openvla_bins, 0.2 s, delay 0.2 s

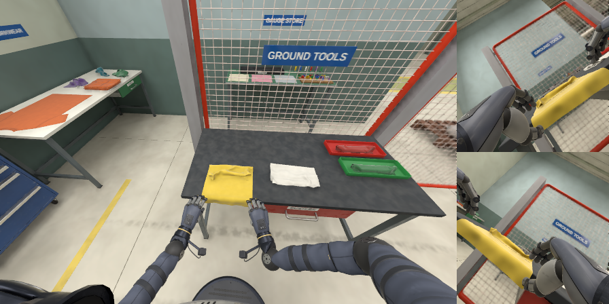R 103 268 738, -16 -15 98, -12 -98 -17, 39, tips 15 20 125, 21 74 126, 4 74 125, -13 75 122, -27 77 109. L -121 259 747, 25 -13 96, -19 96 18, 40, tips 15 -20 124, 21 -74 125, 4 -74 126, -13 -75 122, -28 -77 109. Base. Head 5 45. Camera 1578, 0 -71 -71

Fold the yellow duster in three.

128 132 132 128 128 128 143 128 123 128 128 134 128 128 133 128 128 132 128 128 132 128 128 132 133 128 129 127 144 128 133 128 128 124 128 128 123 128 128 123 128 128 124 128 128 128 128 128 128
